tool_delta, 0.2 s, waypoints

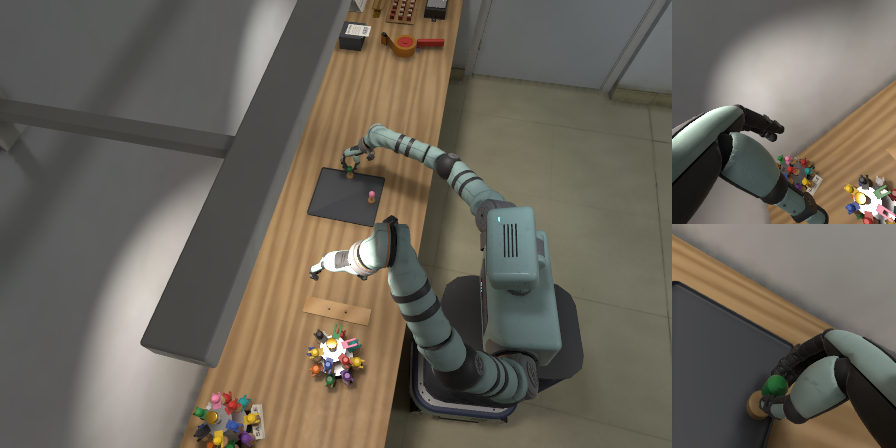R -27 1438 1075, -11 96 -28, -93 0 36, 18, tips 13 22 104, 18 54 105, 3 53 106. L -41 858 366, 0 100 0, 99 0 -11, 81, tips 13 10 103, 18 -89 104, 3 -90 105. Base. Camera 1498, -5 87 49, 100 6 0

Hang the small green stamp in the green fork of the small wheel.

R500500500500500500483t500501500i500496500m500497499 L500500500500500500500
